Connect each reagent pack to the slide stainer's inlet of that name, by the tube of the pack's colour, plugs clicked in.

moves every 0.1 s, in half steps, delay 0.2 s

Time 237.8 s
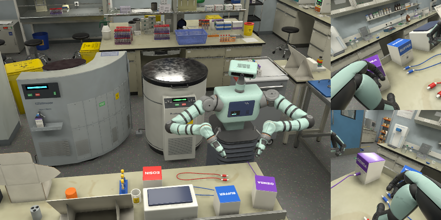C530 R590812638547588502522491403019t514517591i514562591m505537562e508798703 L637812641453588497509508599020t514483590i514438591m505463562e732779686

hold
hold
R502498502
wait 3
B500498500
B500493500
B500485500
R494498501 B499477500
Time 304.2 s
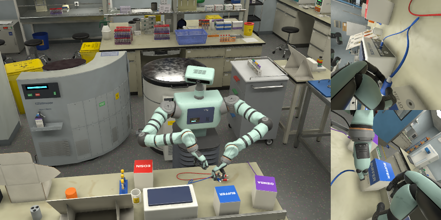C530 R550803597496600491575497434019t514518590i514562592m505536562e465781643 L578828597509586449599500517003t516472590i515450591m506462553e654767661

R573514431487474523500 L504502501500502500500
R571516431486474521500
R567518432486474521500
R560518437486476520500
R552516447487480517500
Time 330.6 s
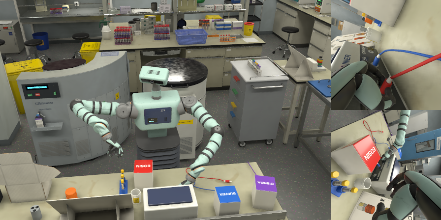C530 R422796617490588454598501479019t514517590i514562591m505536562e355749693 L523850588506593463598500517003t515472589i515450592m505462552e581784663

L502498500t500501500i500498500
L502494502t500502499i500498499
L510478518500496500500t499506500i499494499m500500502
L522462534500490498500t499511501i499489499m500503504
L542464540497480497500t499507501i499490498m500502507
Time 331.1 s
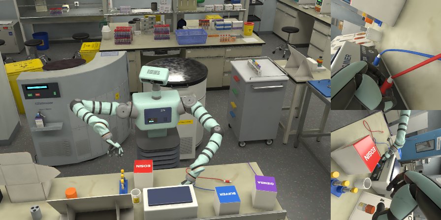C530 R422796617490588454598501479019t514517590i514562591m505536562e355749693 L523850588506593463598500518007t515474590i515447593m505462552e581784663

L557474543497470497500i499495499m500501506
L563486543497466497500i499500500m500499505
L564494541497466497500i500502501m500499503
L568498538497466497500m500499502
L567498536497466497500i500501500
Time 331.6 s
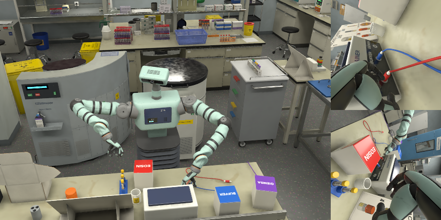C530 R422796617490588454598501479019t514517590i514562591m505536562e355749693 L535843598517591463592498538020t514483590i514437591m505464560e593771671

L567498536497466495500
L567500536495466495500
L567502534495466495500
L569502534497466495500
L569502534497464495500
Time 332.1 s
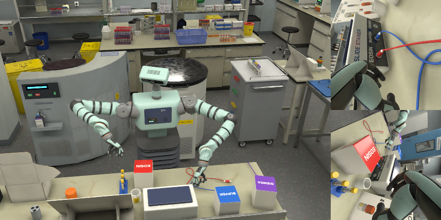C530 R422796617490588454598501479019t514517590i514562591m505536562e355749693 L554843608532589468575497566020t514483590i514438591m505463562e605773684

L567502534495464495500
L567504534495466495500
L567502534497466495500e515492531
L569502534497466495500
L569502532497466495500
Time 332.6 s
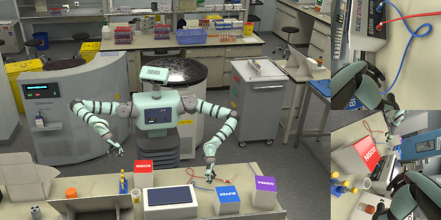C530 R422796617490588454598501479019t514517590i514562591m505536562e355749693 L574844617545586477549497587020t514483590i514438591m505463562e612774696

L565502533497466495500
L562500531497468495500
L553500525497474497500
L542500521497480497500
L523498513500488498500
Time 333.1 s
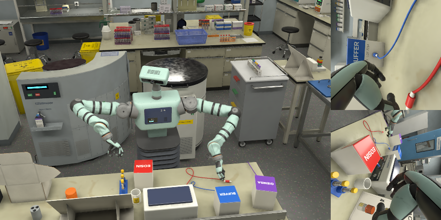C530 R422796617490588454598501479019t514517590i514562591m505536562e355749693 L592845626554584490519499598020t514483590i514438591m505463562e615773704

hold
hold
hold
hold
L500498502
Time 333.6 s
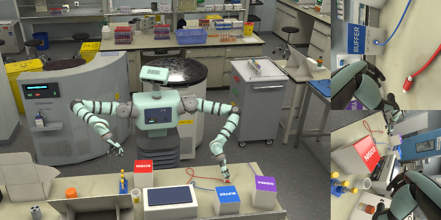C530 R422796617490588454598501479019t514517590i514562591m505536562e355749693 L598845629555583495510500600020t514483590i514438591m505463562e616772706

L500510502t500499500i500502500
L499534504498500498500t500493499i501507498m500500499
L499546504t500498500i500502500m500500501
L498544502t501493498i501506498m500500499
L500534502t500501501i499498501m500500501e493520489
L500526502t500502501i500498501e496512491
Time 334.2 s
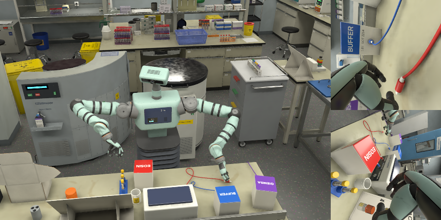C530 R422796617490588454598501479019t514517590i514562591m505536562e355749693 L598851629556583494510500600014t514480590i514442591m505463562e615777705

L500514502
Lt500502500
L498498502
hold
hold
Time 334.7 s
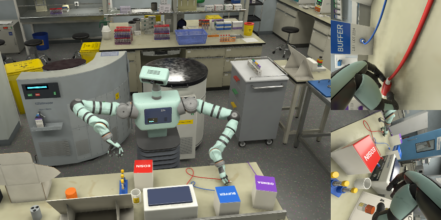C530 R422796617490588454598501479019t514517590i514562591m505536562e355749693 L598859629556583494510500600016t514480590i514441592m505463563e614780704

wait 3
L498496500
hold
hold
L500498502500498500500
Lt500497500i500503500
L504496501t500495500i500505500
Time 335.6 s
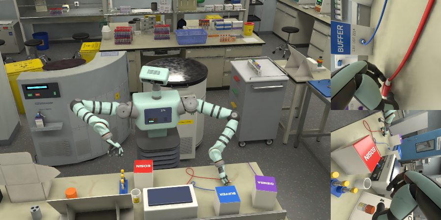C530 R422796617490588454598501479019t514517590i514562591m505536562e355749693 L598859629556583494510500600016t514481590i514441592m505463563e614780704

L507496503i500505500
Lt501497500i501505500
L500498502i501505500
Lt501498500i501505500
Lt500498500i500505500
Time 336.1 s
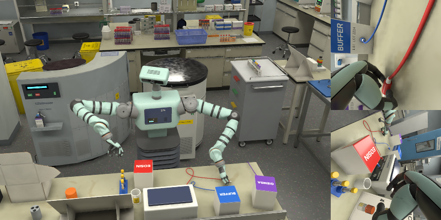C530 R423796617490588454598501479019t514517590i514562591m505536562e355749693 L599859629556583495509500600008t514476590i515447592m505463563e614780704

Lt500497499i500504498
Lt501488494i502512492m500500497
Lt502480488i504518486
Lt503479487i505519485
Lt503477486i505521484m500500497
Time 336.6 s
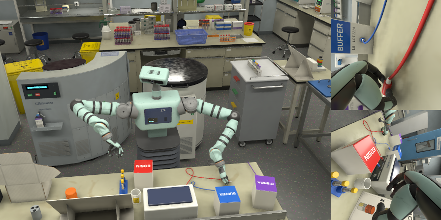C530 R422796617490588454598501479019t514517590i514562591m505536562e355749693 L598859629556583495509500600005t515474590i515451592m505463561e614780704

Lt503478487
Lt502481490i504520487m500500497
R503500503 L498492502t502485493i504517490m500500497
R526510506503502503500 L494466501t501490495i502513492
R551520509506506509500 L485438499500504500500t501491496i502511493m500500498
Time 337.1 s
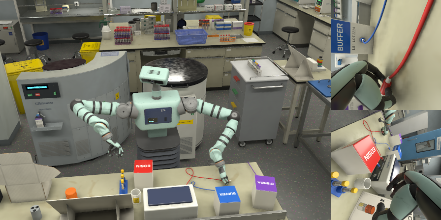C530 R423796617490588454598501479019t514517590i514562591m505536562e355749693 L598859629556583495509500600003t515472589i515451592m506463557e614780704

R570528511507512513500 L473426498502516502500m500500498
R585530512510514516500 L465424498503528503500t502488495i501513492m500500498
R589530513510514516500 L461426499503534503500t502485493i502515490m500499498
R587530513507512515500 L457428499503538503500t502483491i503517488
R577526514504506509500 L449430501503538503500t503481490i504519487
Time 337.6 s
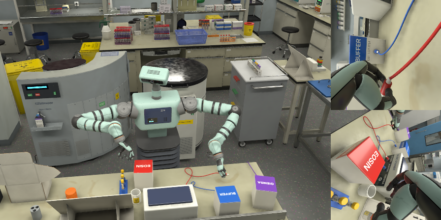C530 R439804619476590463595513471019t514517590i514562591m505536562e359767673 L592842628554584488524499597004t515473590i515451592m506463553e616771707

R564522512 L444434504503536503500t503479488i504520485
R550520511 L434444507503536503500t503478487i504521484
R537516510 L426452508505536503500
R520508506 L422464509505536505500e495480487
R507500503 L421476512503538505500
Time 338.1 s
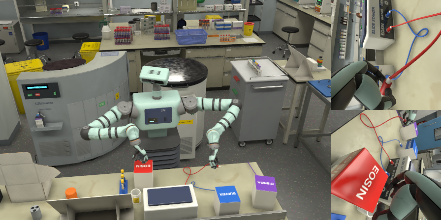C530 R458811622469589466593520468019t514517590i514562591m505536562e376776653 L576825628545585473555498583003t514472589i515451592m506462552e616761710

L417486514503538503500
L416492519503536503500
L416496519503536503500
L418498518503538503500
L419498522505536505500
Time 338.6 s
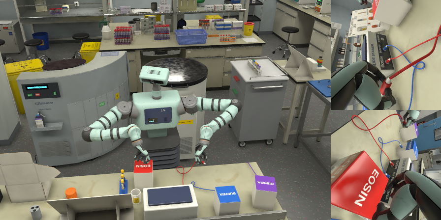C530 R460812622470589466593519468019t514517590i514562591m505536562e379777651 L554821631531587462580497559003t514472589i516451592m506462552e614759705

L419498524505536503500
L419498524503536503500
L419498524503536505500
L420498526503536503500t504479488i505521483
L420500526503534503500
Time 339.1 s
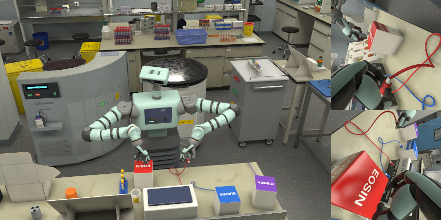C530 R459812622470589466593519468019t514517590i514562591m505536562e379777651 L531821636514589457596498528003t514472589i516451592m506462552e610762694

L416502527503526503500e462512441
L408504529502518502500
L402508530
L400510530
L400512530
